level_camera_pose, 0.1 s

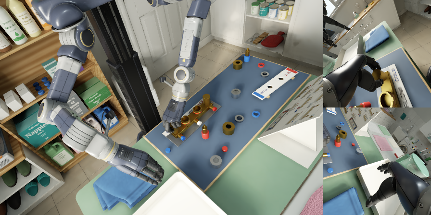R -193 589 299, 0 100 0, 97 0 -24, 96, tips 15 -12 123, 21 106 124, 4 106 125, -13 107 122, -28 104 102. L -104 700 546, 0 100 -1, 63 1 78, 27, tips 15 -25 124, 25 -67 125, 6 -68 125, -10 -42 56, -22 -41 51. Base. Camera 780, -16 71 68, 98 22 0
R452647325500600500597500476096t500500500i500500500m500500500r500500500l500500500 L474675387500600499563501578027t500500500i500500500m500500500r500500500l500500500 B500500500

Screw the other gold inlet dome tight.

L474675386500600500585500553012t501466486i497516495m499518492r500499500l500499500
